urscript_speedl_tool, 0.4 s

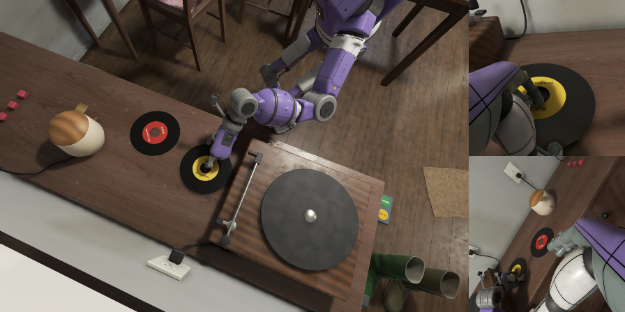R -67 419 754, 43 28 -86, -88 37 -31, 96, tips 15 -12 123, 21 106 124, 4 106 125, -13 107 122. L -64 718 257, -47 88 3, 8 0 100, 37, tips 15 -11 113, 15 -83 114, 6 -44 67, -10 -41 59. Camera 728, 4 94 33, 100 -4 0

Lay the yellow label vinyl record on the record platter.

speedl(in_tool([0.000, 0.000, 0.000, 0.00, 0.00, 0.00]), a=5) # right
rq_move(0) # right
set_thumb([0.000, 0.000, 0.000]) # right
set_index([0.000, 0.000, 0.000]) # right
set_middle([0.000, 0.000, 0.000]) # right
set_ring([0.000, 0.000, 0.000]) # right
speedl(in_tool([0.026, 0.001, -0.050, 0.00, 0.00, 0.00]), a=5) # left
rq_move(196) # left
set_thumb([0.000, -0.004, -0.002]) # left
set_index([0.000, 0.000, 0.000]) # left
set_middle([0.000, 0.000, -0.008]) # left
set_ring([0.000, -0.002, -0.004]) # left
